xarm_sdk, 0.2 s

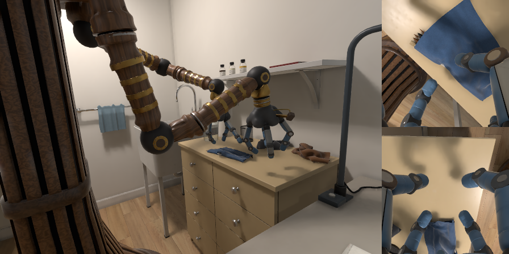R 625 -288 249, 20 0 -98, -69 71 -14, 80, tips 0 -50 179, 49 0 179, 0 49 178, -49 0 178. L 622 30 227, 0 0 -100, 99 12 0, 50, tips 0 35 179, 146 0 158, 0 -34 179, -146 0 158. Base. Camera 0 -781 494, 48 86 -18, 86 -50 -7
right.set_servo_cartesian([625.0, -287.7, 249.3, -171.6, 8.1, -134.4])
right.set_gripper_position(347)
right.move_thumb(0.0, -50.0, 178.7)
right.move_index(49.3, -0.5, 178.7)
right.move_middle(0.1, 49.3, 178.5)
right.move_ring(-49.4, -0.1, 178.4)
left.set_servo_cartesian([622.4, 30.2, 227.1, -179.9, -0.1, 96.6])
left.set_gripper_position(217)
left.move_thumb(0.0, 35.2, 178.6)
left.move_index(145.6, 0.1, 158.0)
left.move_middle(0.1, -34.3, 178.6)
left.move_ring(-145.5, -0.3, 157.8)
base.move(0.0, 0.0, 0.0)

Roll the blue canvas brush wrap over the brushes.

right.set_servo_cartesian([625.2, -287.8, 249.2, -171.6, 8.1, -134.4])
right.move_thumb(0.0, -50.1, 178.7)
right.move_index(48.9, -0.5, 178.4)
right.move_middle(0.1, 49.0, 178.1)
right.move_ring(-49.5, -0.1, 178.4)
left.set_servo_cartesian([622.2, 29.5, 225.3, -179.9, -0.1, 96.6])
left.set_gripper_position(219)
left.move_thumb(0.0, 35.9, 178.8)
left.move_index(146.1, 0.1, 157.8)
left.move_middle(0.1, -35.1, 178.7)
left.move_ring(-146.1, -0.3, 157.2)
base.move(0.2, -0.1, 0.0)
